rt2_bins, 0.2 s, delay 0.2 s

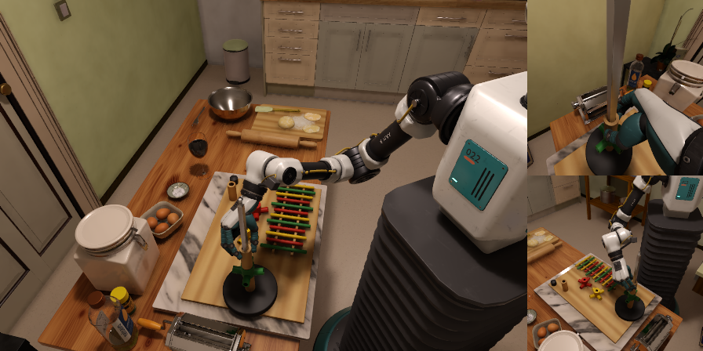R 456 -217 973, 0 54 -84, 100 3 2, 24, tips 16 25 125, 24 64 126, 7 64 125, -10 43 56, -22 42 51. Base. Camera 573 282 1712, -24 -69 -69, -93 36 -3

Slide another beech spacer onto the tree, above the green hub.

0 128 115 134 128 128 128 115 128 124 128 128 134 128 128 133 128 128 127 132 127 128 130 128 128 128
